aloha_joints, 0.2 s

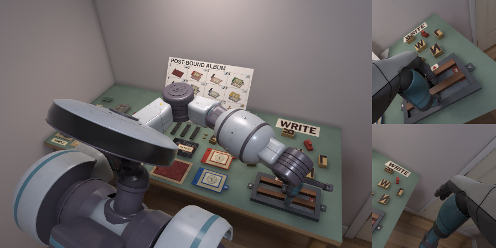R joints 81 87 -8 109 -93 90 -161, 605 -558 300, 0 0 -100, 100 0 0, 119, tips 21 -14 152, 30 130 154, 6 130 155. L joints 129 -7 -91 104 65 -101 114, 543 -319 37, -12 -2 -99, -99 -10 12, 28, tips 22 -33 153, 30 -82 155, 5 -82 154. Torso joints 272. Camera -74 -317 817, 65 42 -64, 50 -86 -6
[2.254, -0.114, -1.581, 1.810, 1.128, -1.765, 1.985, 0.24, 0.022, -0.033, 0.153, 0.030, -0.082, 0.155, 0.005, -0.082, 0.154, 1.417, 1.521, -0.146, 1.895, -1.621, 1.575, -2.810, 1.00, 0.021, -0.014, 0.152, 0.030, 0.130, 0.154, 0.006, 0.130, 0.155, 0.272]

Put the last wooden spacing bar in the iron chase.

[2.258, -0.102, -1.578, 1.803, 1.206, -1.733, 1.978, 0.23, 0.021, -0.034, 0.153, 0.030, -0.082, 0.155, 0.005, -0.082, 0.155, 1.396, 1.534, -0.141, 1.897, -1.614, 1.558, -2.810, 1.00, 0.021, -0.014, 0.152, 0.030, 0.130, 0.154, 0.006, 0.130, 0.155, 0.275]
